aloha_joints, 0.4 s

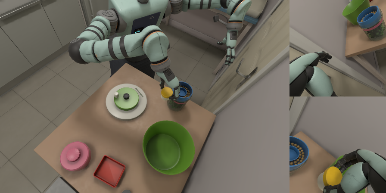R joints 104 70 -55 91 112 -100 66, 619 -220 211, -1 -1 -100, 98 19 -1, 38, tips 13 14 104, 18 65 105, 3 65 105. L joints 104 73 -59 102 116 -87 52, 574 165 187, 0 0 -100, -86 51 0, 81, tips 13 31 89, 18 -110 90, 3 -110 91. Torso joints 143. Base. Camera 811 -493 687, -39 33 -86, 54 84 8
[1.811, 1.267, -1.025, 1.786, 2.023, -1.514, 0.909, 1.00, 0.013, 0.031, 0.089, 0.018, -0.110, 0.090, 0.003, -0.110, 0.091, 1.810, 1.216, -0.957, 1.588, 1.957, -1.742, 1.144, 0.48, 0.013, 0.014, 0.104, 0.018, 0.065, 0.105, 0.003, 0.065, 0.105, 0.143, 0.000, 0.000, 0.000]

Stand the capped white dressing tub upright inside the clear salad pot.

[1.811, 1.267, -1.025, 1.787, 2.023, -1.514, 0.910, 1.00, 0.013, 0.031, 0.089, 0.018, -0.110, 0.090, 0.003, -0.111, 0.091, 1.853, 1.038, -0.967, 1.570, 1.931, -1.716, 1.124, 0.29, 0.014, 0.034, 0.100, 0.018, 0.052, 0.103, 0.004, 0.058, 0.103, 0.143, 0.000, 0.000, 0.000]
